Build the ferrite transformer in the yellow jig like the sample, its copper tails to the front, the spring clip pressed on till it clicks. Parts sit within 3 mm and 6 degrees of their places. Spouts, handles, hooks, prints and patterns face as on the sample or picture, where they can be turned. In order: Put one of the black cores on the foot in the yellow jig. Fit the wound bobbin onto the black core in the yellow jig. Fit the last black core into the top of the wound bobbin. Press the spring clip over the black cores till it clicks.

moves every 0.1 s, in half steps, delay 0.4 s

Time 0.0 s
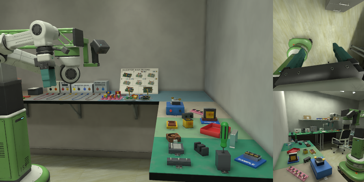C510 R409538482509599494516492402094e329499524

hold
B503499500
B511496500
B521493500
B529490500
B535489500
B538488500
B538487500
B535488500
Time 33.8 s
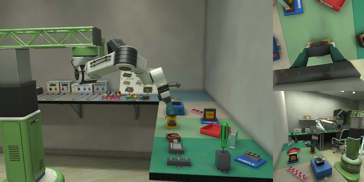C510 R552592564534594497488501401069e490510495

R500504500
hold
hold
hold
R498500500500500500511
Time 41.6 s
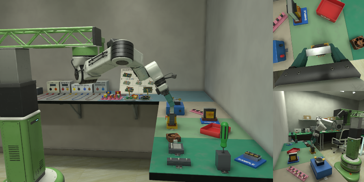C510 R552579564548588494487500401073e486504494

R500510502500498498500
R500516500
R500520500
R500528500
R500536500
R498542500
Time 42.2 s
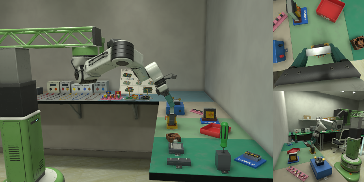C510 R552580564548587494488500401073e487505494

R500542500
R500538500
R500532500
R500524500
R500520500
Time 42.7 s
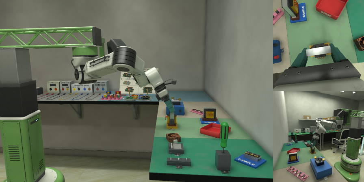C510 R552589564548587494488500401073e489512493

R500516500
R500520500
R502524498
R502526498
hold
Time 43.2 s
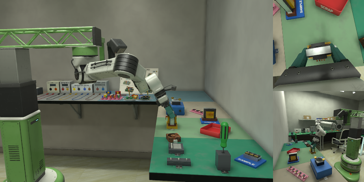C510 R553596564549587494488500401073e490519493

hold
R500516498
R500506498
R500502498
R500498498
hold
R500498500
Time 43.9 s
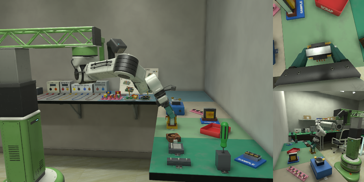C510 R553596564550586494489500401073e490519493

hold
hold
R500486500
R500472500e496474502
R498454500500500498500e490458500
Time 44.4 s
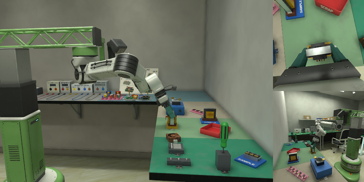C510 R553596564548587494488500401073e490518493

R498442500
R498438500500500498500
R498446500500500498500
R498468500500500498500
hold
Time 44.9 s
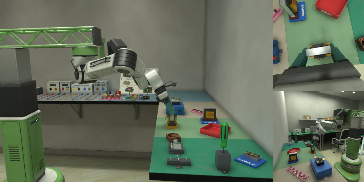C510 R553589564549587494488500401073e489513493

hold
hold
R500506500
R500512500
R500520500
R500524500
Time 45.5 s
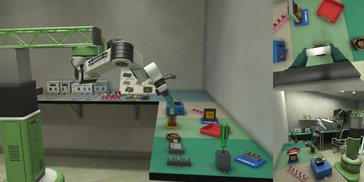C510 R552580564550586494488500401073e486505493

R500534500500500498500
R500540500
R500542500
R500538500
R500532500
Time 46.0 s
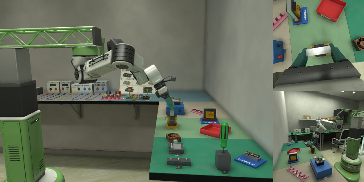C510 R553584564550586494488500401073e487509493

R498522500
R498514500
R500508500
hold
R500502500
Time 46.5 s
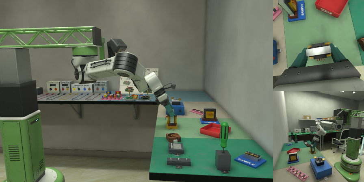C510 R553594564551586494488500401073e490518493

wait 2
R500508500500500502500
R500514500500500504500
R500520498
R498524498502500506500
R498528498
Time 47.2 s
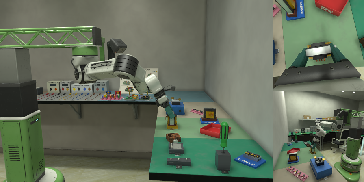C510 R553596564551586494488500401073e490519493

R498532498
R498534498500502508500
R500534498
hold
hold
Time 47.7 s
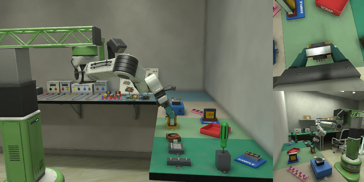C510 R553596564550586494489500401073e490519493

hold
hold
R500512498500500502500
R500506500
R500500500500500500500
